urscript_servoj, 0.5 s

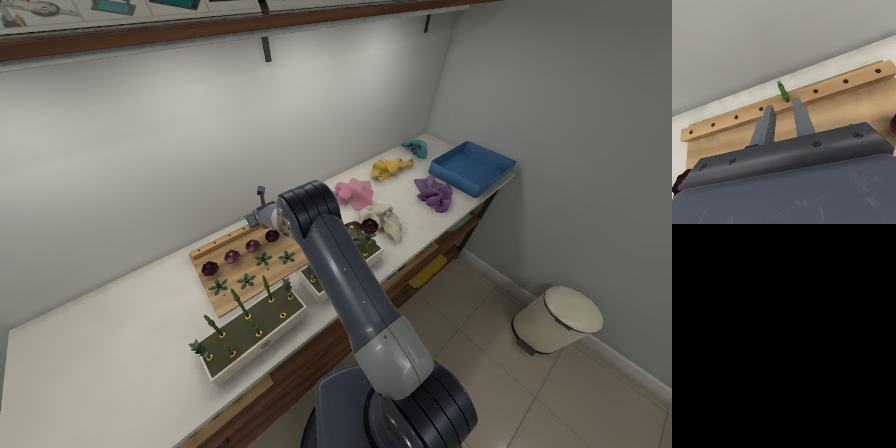R joints -29 68 56 0 6 0, 725 366 109, 67 37 -64, 48 -88 0, 27. Torso joints 548. Base. Camera 21 146 774, 68 -8 -72, -11 -99 0
servoj([-0.5030, 1.1840, 0.9843, -0.0062, 0.0994, 0.0047])
rq_move(193)
set_torso([0.548])
set_base([0.000, 0.000, 0.0000])

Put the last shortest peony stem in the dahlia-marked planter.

servoj([-0.5028, 1.3170, 0.7613, -0.0037, 0.1897, 0.0019])
